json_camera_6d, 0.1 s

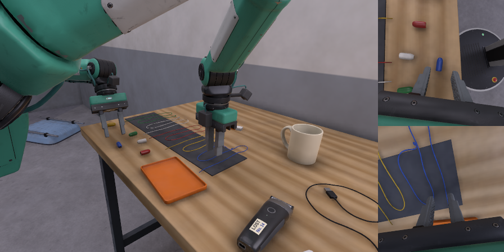R 68 62 625, 0 93 38, 57 31 -76, 25. L -239 20 735, 22 97 -5, -89 18 -43, 40. Camera 338, 0 -93 -38
{"right": {"position": [0.068, 0.062, 0.625], "rotation": [0.819, -0.219, 0.530, 0.574, 0.310, -0.758], "gripper": 0.025}, "left": {"position": [-0.239, 0.020, 0.735], "rotation": [0.409, -0.144, -0.901, -0.885, 0.179, -0.430], "gripper": 0.040}}

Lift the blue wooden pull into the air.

{"right": {"position": [0.071, 0.066, 0.625], "rotation": [0.819, -0.219, 0.531, 0.574, 0.310, -0.758], "gripper": 0.014}, "left": {"position": [-0.236, 0.025, 0.733], "rotation": [0.416, -0.145, -0.898, -0.881, 0.181, -0.437], "gripper": 0.029}}
